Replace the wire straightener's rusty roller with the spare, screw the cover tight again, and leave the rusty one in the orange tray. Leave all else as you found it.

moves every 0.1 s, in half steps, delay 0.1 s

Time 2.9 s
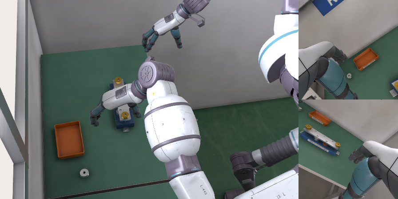C553 R532773525499600500401499484119t521486652i530630654m506630655e640647566 L489756422500600500599500515119t522514652i530370654m506370654e556730321

hold
Li499500500m500502500
Li497500500m500524498
Li494500500m500553482
Li493500499m502567454
Lm503549448
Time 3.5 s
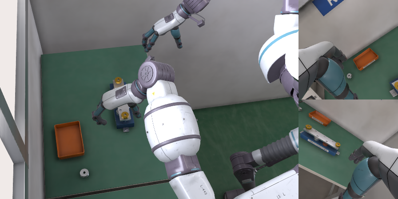C553 R532773525499600500401499484119t521486652i530630654m506630655e640647566 L489756422500600500599500515103t522514652i525371653m506410645e556730321

Lm502522463
hold
Lm500502492
Lm500500494
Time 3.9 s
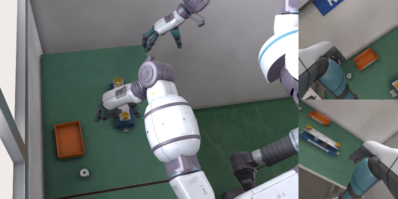C553 R532773525499600500401499484119t521486652i530630654m506630655e640647566 L489756422500600500599500515084t522514652i522374654m508445599e556730321

Ri499500500m500498500
Ri497500500m500476498
Ri494500500m501446482
Ri493500499m502433454
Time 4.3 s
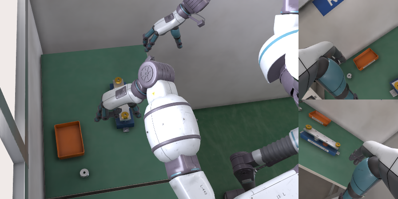C553 R532773525499600500401499484115t521486652i528629654m506615654e640647566 L489756422500600500599500515084t522514652i522374654m508445593e556730321

Rm502451448
Rm502478462
hold
Rm501498492
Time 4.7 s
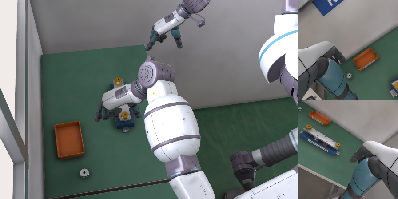C553 R532773525499600500401499484083t521486652i522626654m508555600e640647566 L489756422500600500599500515084t522514652i522374654m508445593e556730321

Ri499499500m500500495 Li500501500
R489500496500498500500t500503501i499496500e494512511 L504508511500502500500t500497501i500504501
R472500489500496500500t500507501i500493500e482532529 L509520526500506502500t500493501i499507500
R444500482500492500500t500510501i500493499m500500499e465564555 L515536550500512502500t500490501i499506499
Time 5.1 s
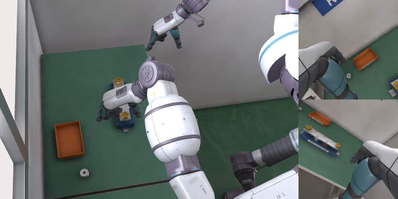C553 R529772524499600500401499483077t522489653i521619656m508554594e638650569 L490758424500600500599500513077t522511653i522381656m508445593e555731322

R421500475500488502500t500511501i500493499e443574557 L519548571499518504500t500489501i500507499
R406500468500486502500t500510500i500493499 L522560581499520504500t500490500i500507499
R403498464500486502500t500510500i500492500 L520562577499518504500t500490500i500509500
R401496461499486504500t500511500i500490500 L514558566502514502500t500489500i500510500
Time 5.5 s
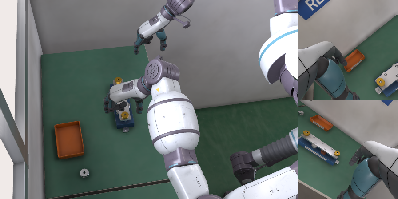C553 R514772519499600500403499475061t522501653i522610655m508554593e628660576 L494767438497600499600503502061t522499653i522389655m508445593e553735327

R403496462497484504500t500511500i500489500e413534498 L508552554t500489500i500511500e488526534
R405500462497484504500t500511500i500489500 L502544545t500489500i500511500
R408506461497484504500t500510500i500489500 L498538534t499490500i500511500
R426518458499488504500t500510500i501490500 L496526522t500490500i501511500
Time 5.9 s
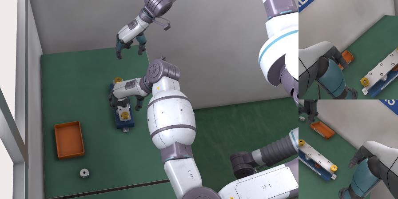C553 R494772511498600499406498465041t522514653i522597655m508554593e609667576 L496778449497600500600503497041t522486653i522403655m508445593e550741335

R453530457499492504500t500509500i500495500e433496465 L497510508t500491500i500505500
R479534458t500504500i500499500e448482460 Lt500491500i500504500
R496530465t500508499i501488498m500500498 Lt500492499i501511498m500500498
R504524478t500499500i500498500m500501500 Lt500501500i500502500m500501500
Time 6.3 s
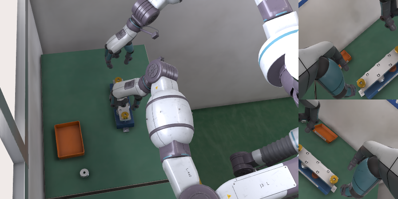C553 R485779502497600499408497460027t521524653i522589654m509554592e593668568 L495780450497600500600503497024t521473653i522412655m508445593e549743337

Rt500502500m500500501 Lt500501500
Rt500505499i500498500m500500501 Lt500500501m500500501
Rt501517497i502484497m500500497 Lt500498500
Rt500502500i500501500m499500500 Li500501500
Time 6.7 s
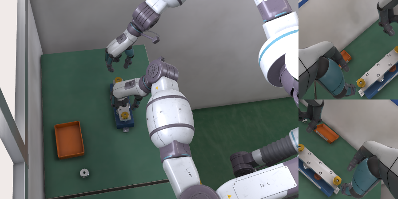C553 R486780501497600499408496460016t522531652i523582654m509554592e592667567 L495780451497600500600503497024t522473654i522412655m508446593e549743337

Rt500499501i500501501m500500501 L500504512t500496500i500502500
Ri499508502 L500508533499500496500t500495499i500504499m500500499
R496512501 L498520542499500494500t500498500i500501500m501500500
R491528506500500498500 L497534536m500500501e492514531
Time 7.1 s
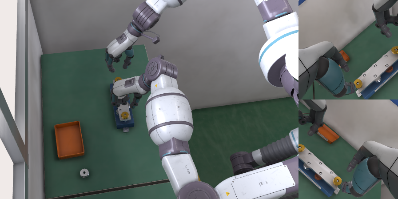C553 R486780500497600499408496460019t522530653i523585655m509554593e592667567 L495781455498600500600502497019t522469653i523415654m508446592e548743340

R486544508501500496500 L498548522500502498500m500500501e497518518
R484548507501500496500 L499550508
R489546506501500496500 L500544500
R493536503 L500534500
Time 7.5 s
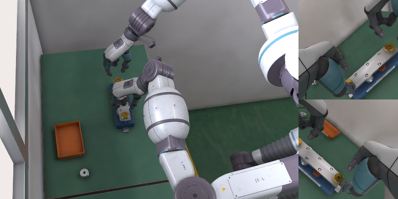C553 R483789502499600499408499460019t522530653i523585655m509554593e586670566 L495791459500600500600500497020t522470653i522414655m509446593e547747345

R496528501 L502528500
R498522502e486500489 L502522500
R508516510 L512516502
R523506518 L528508505e500502500
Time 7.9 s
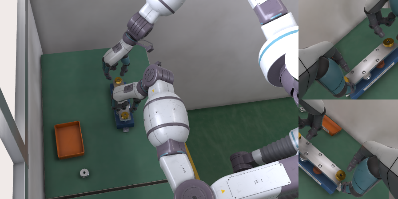C553 R483795503500600500408500460019t522530653i523585655m509554593e583672564 L496796459500600500600500496020t522470653i522414655m509446593e548752344

R536500492 L530500479e507496473
R545498443 L517496432e523496433
R515498419 L480500419e525500433
R470502429i502490499 L441504444i499509499e509496473
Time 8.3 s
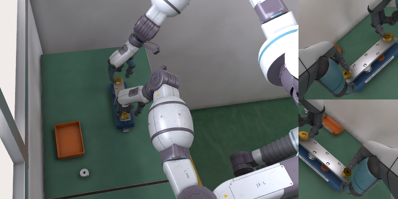C553 R489795496499600499408499461021t522530653i522590656m509554593e583673566 L498796450499600500600501496022t522470653i522409655m509446593e551751335

R439502487e455494459 L441502513500498498500e488496532
R439502556i500499499e491518506 L467500577i500502500e471496578
R480502586i499500500e532530547 L516500588e477500569
R532504579t492504500 L559498558t510492500e490504531
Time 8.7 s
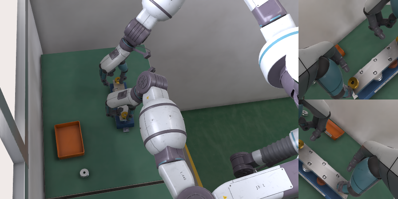C553 R479794496501600500408500461023t537526654i523585655m509554593e578673562 L491797455501600500600499497030t510480653i522415655m509446593e549750341

R559514523t489504500 L557500490t509490499e509506475
R557506445t495501500 L528500424t502497500i500499500e526504427
R518498414t497500500 L482500411e525500429
R473500426 L441502442t499501500i499506499e509496471
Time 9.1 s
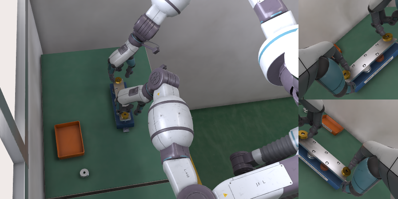C553 R489795499499600499408499461023t522531653i521594656m509554593e586676570 L499796453499600500600501496023t522469653i523406656m509446593e549751339

R441500489i501495499 L442500516i500505499e489496528
R440502558i500499500e486494485 L469500582e474496576
R480502586e526506525 L516502588e477500569
R530504579e554510547 L559500556t510493500e490504531
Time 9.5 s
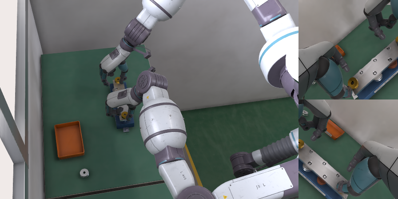C553 R480794499501600500408500461026t535524654i522586655m509554593e580674564 L492796457501600500600499496027t514478653i523414655m509446593e548750344

R554512524t486508499e546510539 L555504490t510490500e509506473
R557504447t496503499e515508517 L528502426t502497500e524502425
R518496414t499501500 L483498414t501500500e526500427
R473498426 L443502443t499501500e509496471
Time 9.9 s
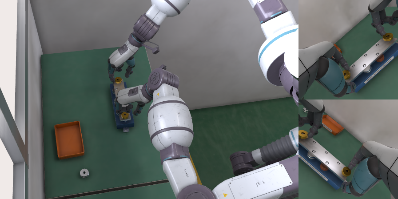C553 R489796499499600499408499461023t521531653i521594656m509554593e586676570 L499796453499600500600501496022t522469653i523407656m509446593e549751339

R441498487t501499500i501495499 L443500514e489496528
R440504558 L469502580e474496576
R480504588i500500499 L516500588e477498569
R530504581t493503500 L559498556t510492500e490502531
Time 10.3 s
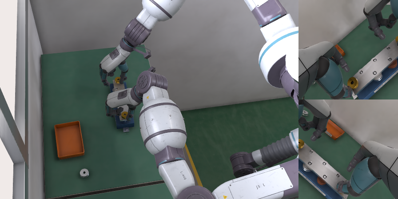C553 R480794496501600500408500460025t538524654i523585655m509554593e578673561 L491797455501600500600499497030t510480653i523414655m509446593e549750341

R554510524t488508499i500501500 L555502490t509490500
R557504445t495504499 L528500426t502498500
R520496414t496501499 L484500412
R473500426t498500500i501491499 L443502443t499501500e509492471
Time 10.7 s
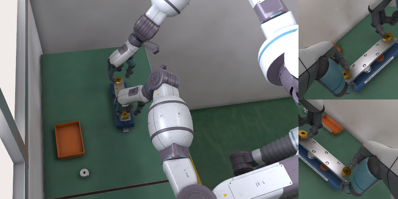C553 R489796496500600499408499461021t522531653i522590655m509554593e584675568 L497797450499600500600501496021t522469653i523410655m509446593e551752336

R441500489 L442500516i499505499e488490530
R440504560 L469500582i500501500e474494576
R480502588 L516502588e477500569
R530502579 L559500556t510492500e490504531
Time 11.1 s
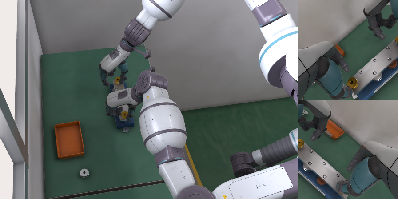C553 R480794499501600500408500461027t536522654i522586654m509554593e579672562 L492796457501600500600499496027t515477653i523414655m509446593e548750344

R554510524t485509499 L555502490t509490499e509506473
R557504447t495503499 L528500426t502498500e526504425
R518496414t499501500 L482498411e526500427
R473500426 L443502443e509496471
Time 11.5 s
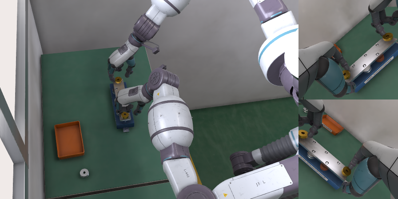C553 R489795499499600499408499461023t521531653i521594655m509554593e585673568 L499796453499600500600501496022t522469653i523407656m509446593e549751339

R441500487e455492459 L445502514i499505499e486496530
R438502558i500499500e493518507 L469502582i499501500e474496576
R480502588e532532547 L516500588e479500569
R530504581500500502500t488504499 L559498558t510493500e490502531
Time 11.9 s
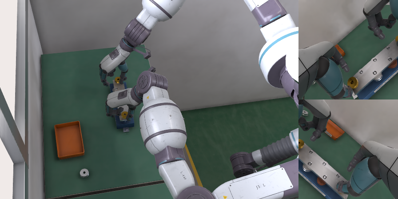C553 R480794496501600500408500461026t539524654i522586655m509554593e578674562 L491797455501600500600499497030t510480653i522414655m509446593e549750341

R554508524t484509499 L555502490t508490500
R557504445t495504499 L526502424t502498500
R520496414t499501500 L482500411e526500427
R473500426 L443502443t499501500i499506499e509492471
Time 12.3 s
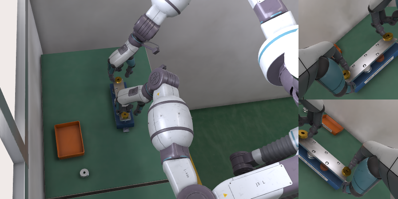C553 R489795499499600499408499461023t521531653i521594655m509554593e586677571 L498796453499600500600501496022t522469653i522407656m509446593e549751339

R441500489i501495499 L444500516i500505499e489492528
R440504560i500499500e486494485 L471502582i500501500e474498576
R480502588e526504525 L516500588e477502569
R530502581t488504499e554510549 L557498555t510492500e491504529
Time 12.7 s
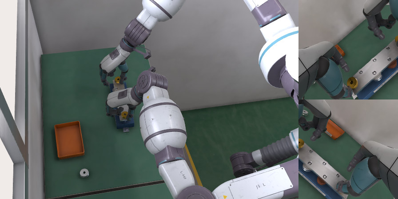C553 R480795496501600500408501461027t539523654i523586655m509554593e578675563 L491797455501600500600499497030t510480653i522414655m509446593e549750341

R555506522t485511499e548508539 L555502488t508490499e509504473
R557502445t496504499 L528502424t502498500e524502425
R520498414t499501500 L484500412e523498431
R473500426i501491499 L443502443e509494473
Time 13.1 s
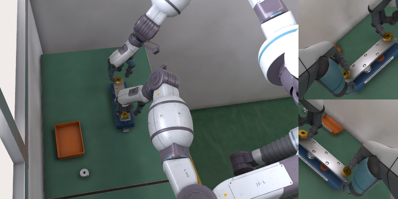C553 R489795499499600499408499461023t521531653i521594656m509554593e586676570 L499796453499600500600501496022t522469653i523406656m509446593e549751339

R441500489i501495499 L442500516i500505499
R438504560i500499500 L469500582
R470504584 L506502589i500501500
R504502568t488503499 L530500556t510492500e489500537
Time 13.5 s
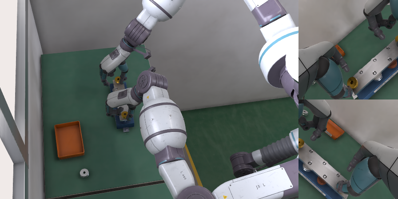C553 R480795496501600500408501461026t540524654i523586655m509554593e578674562 L491796455501600500600499497030t510480653i523415655m509446593e549751341

R518506526t484511499 L524502504t509489499e501496492
R525504476t494505499 L511502463t502497500e511498463
R520498459t498502500 L501500451t501500500
Rt499500500 Lt499501500
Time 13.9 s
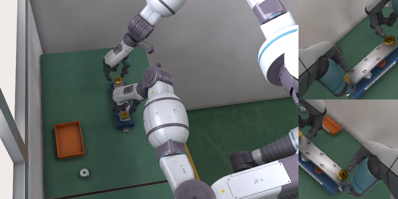C553 R484795499500600500408500460019t520530653i522586655m509554593e582674566 L495796454500600500600500497018t522469653i522414655m509446593e549751341

R503500496t501500500 Lt499501500
R499502506
Rt502501500
Rt501500500
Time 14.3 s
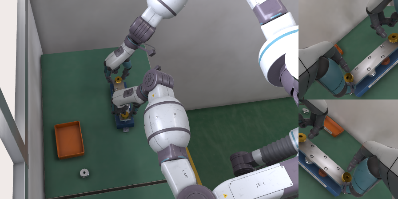C553 R484796499500600500408500461019t521530653i522586655m509554593e582674565 L495797455500600500600500497019t522470653i522414655m509446593e549751340

L501500496
R501498496 L501500494
R500500498
hold
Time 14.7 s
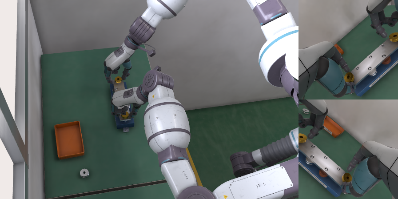C553 R484795498500600500408500460020t521530653i522586655m509554593e582674565 L495797453500600500600500497019t522470653i522414655m509446593e549751340

hold
hold
R490500521 L500500524
R484500540t500501500e506492499 L504500543
R501500541e517492507 L519500538
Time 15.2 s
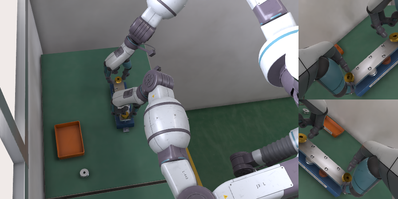C553 R484795499500600500408500460020t522530653i522586655m509554593e582674565 L495796455500600500600500497019t522470653i522414655m509446593e549751341

R527502521 L531500506
R545498468 L525498454e515498452
R541498422 L504498413e527498422
R497498418 L463500424i499502499e518494444
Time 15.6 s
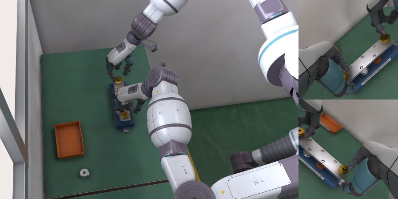C553 R487795503499600499408499461021t522531653i522590655m509554593e586674568 L499796457500600500600500496020t522470653i523413655m509446593e549751341

R454502451i502491499 L438502470i500509498e501496492
R434500516i500498500e465486461 L449500545e480494551
R450504572t500499500e505520519 L486502589i500500501e473498580
R501500584e546534559 L536500578i500499501e484502554
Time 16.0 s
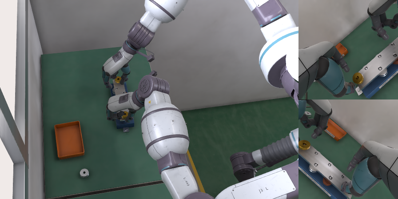C553 R481795492500600501408500460020t526529654i523585655m509554593e577673561 L490797449501600500600499497020t518471653i523415654m509446593e550750338

R545504565t485504500 L563500534t511490500e498506510
R558508494t485509499 L545502464t506494500e515502452
R544502427t496503500 L510500412t502498500e527500422
R498498412t499501499 L464500422t501500500e521500443
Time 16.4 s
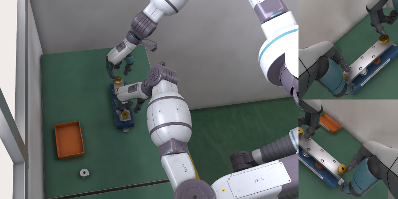C553 R488795502499600499408499461023t521530653i521593656m509554593e586678571 L499796456499600500600501496021t522469653i524409656m509446593e550751337

R457500445t501500500i501490499 L439502466t499501500i499509499e504500491
R438500517i500497499 L451500544i499503499e480496551
R451506576i500500499 L485502591e473500578
R500502586i500501500 L534500578e482498554
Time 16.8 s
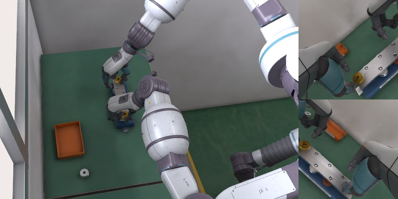C553 R481795492500600501408500460020t525530654i522585655m509554593e578675563 L490797449501600500600499497020t519471653i522414655m509446593e550751338

R543504563t487503500 L563498532t511489500i500499500
R558506492t488509498 L548502462t505493499
R546500429t496502499 L512500415t502498500
R500498414t497501500 L464500422t501500500e521496443
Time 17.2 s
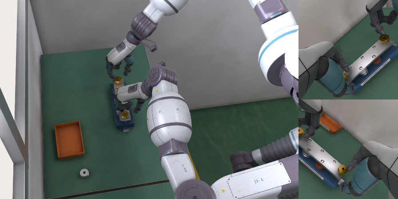C553 R487796504499600499408499461022t524530653i522589655m509554593e587676570 L499796458499600499600501496019t521469653i523414655m509446593e548751341

R457502445i501490499 L439502466i499509499e501490492
R438500517i500497499 L449500543e481492549
R451506576i500499500 L485504591i500501500e473500580
R500500586 L534498578t503499500e484504554
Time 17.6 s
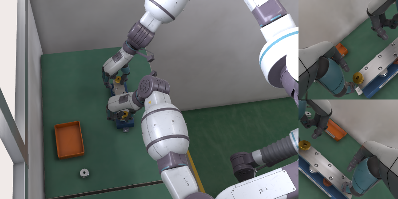C553 R482795492500600501408500460019t525530654i522585655m509554593e578674562 L490797449501600500600499497020t518471653i522414655m509446593e550750338

R543504563t488503499 L563498534t511490500e498506510
R559504491t487509498 L548502462t506494500e515502452
R546500427t497502499 L512502413t502499500e527500420
R498498414 L464500422t501500500e518496446
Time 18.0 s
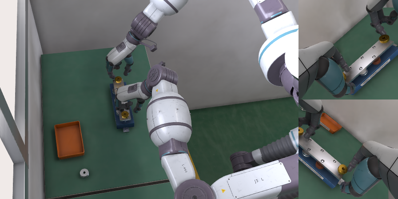C553 R487796504499600499408499461021t523530653i522588655m509554593e586675569 L499797458499600499600501496019t521470653i523414655m509446593e548751341

R457502447t501500500i501491498 L439502466i499509499e501494494
R438500519i500498499 L451500544t499500500e480494553
R451504576 L485500591i500501500e473498580
R500500586 L536500578e484504554
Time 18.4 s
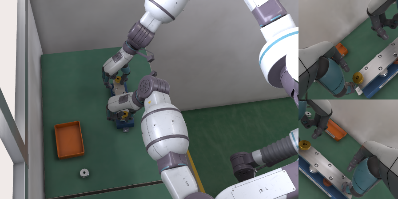C553 R481795492500600501408500460019t525530653i523585654m509554593e578674561 L490797449501600500600499497021t518471653i522415655m509446593e550750338

R543504563t488503500 L563498532t511489500e498506510
R558506492t488508499 L546502462t506494500e517508452
R546502429t497502500 L512502413t502499500e527502422
R498498414t498501500 L464500422t501501500e518496444
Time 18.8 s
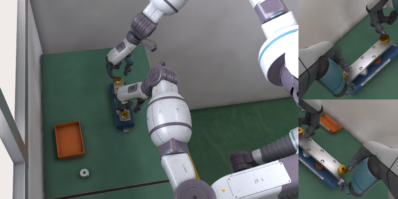C553 R487796504500600499408499461022t523529653i522588655m509554593e586674568 L499796458499600499600501496019t521469653i523415655m509446593e548751342

R457502447i501491499 L439502466e501496492
R438500517i500498500 L449500543e480494553
R452504574 L485502591e473498578
R500500586 L536500578t503498500e484502554
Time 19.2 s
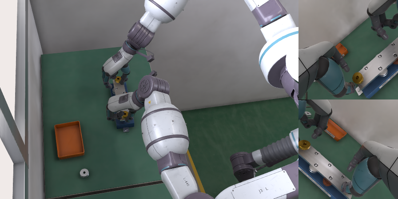C553 R481795492500600501408500460020t525529654i523585654m509554593e577673560 L490797449501600500600499497021t518472653i523414655m509446593e550750338

R544502561t489506499 L563498532t512489500e498506510
R559504489t491508498 L546502460t504494500e517506450
R546500427t497502499 L512502411t501499500e527502420
R498498414t498500500 L464500422e518494446
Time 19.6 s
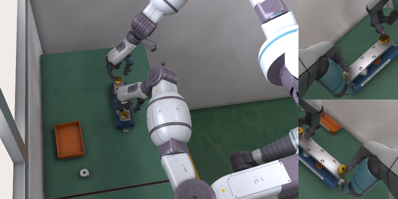C553 R487796504500600499408499461021t523530653i522589655m509554593e585673567 L499797458499600499600500496019t521469653i523414655m509446593e548751341

R457502449i501491499 L440504471i500508499e501496494
R436500519i500498500e470500476 L450500548e480496551
R448504574e506528523 L483502590e473500580
R485502579i500501500e530530546 L518498577i500500499e481502558
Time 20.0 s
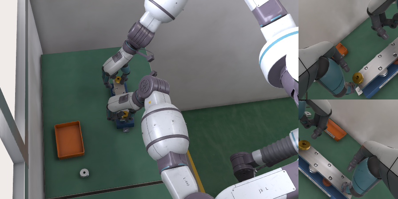C553 R481795492500600501408500460020t525529653i523585655m509554593e577673561 L490797450500600500600500497021t519471653i523414655m509446593e550750338

R515504554t488503500 L530498536t511488500i500499500e494500519
R521504506497498506500t489511499 L519502483499500504500t504493499i500499500
R523498466499498508500t495503499i500499500 L505498452501500508500t501498500i500500501
R517494464t496504500i500496500 L500496457t499497500i500505500
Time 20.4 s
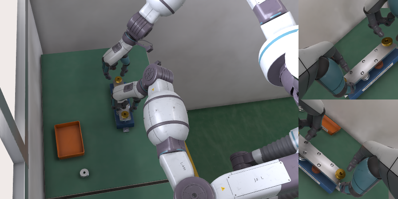C553 R482795503499600499408499461021t525529653i523586655m509554593e584677569 L495796459499600499600501496019t522469653i523414655m509446593e548750344

Lt499501500
R500502502498500500500t500499500i500496500 L502500502t499501500i500507500
R497504506i501496500 Lt500502500i501505500
Ri500496500 Li501506500
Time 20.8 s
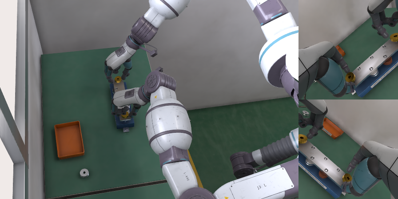C553 R484794498496600499408496460017t521530653i523582655m509554593e584678569 L495796453496600500600504497016t521469653i523419655m509446593e549751339

Ri501496500 Lt500498500i500503499
Ri500496500 Lt501493499i501506498m500500498
Rt501500500i501496500 Lt501489498i501510497m500501496
Ri500496500 Lt501488498i502512497
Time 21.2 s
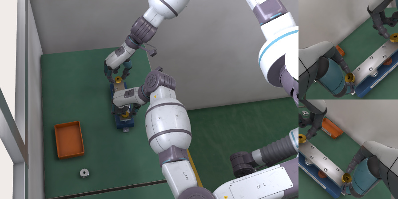C553 R484795498497600498408496460017t521528653i524578655m509554593e584678569 L495796453496600500600504497015t521469653i523422655m509446593e549751339

Rt501503500i500499500 L500500500i502512497m500500496
Rt500508499i500495498m500500498 L500500502m500500496
R501502504i501495498m500499496 Lm500500496
Rt500508499i501493498 Lm500500496
